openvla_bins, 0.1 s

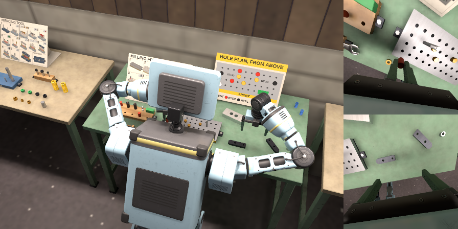R 426 83 1662, 3 69 72, 95 21 -24, 110. L -27 24 1856, 3 68 73, 100 4 -7, 17. Base. Camera 1468, -4 -68 -73

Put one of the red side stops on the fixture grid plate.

128 128 128 128 128 128 255 144 127 134 128 128 128 0 128 128 128
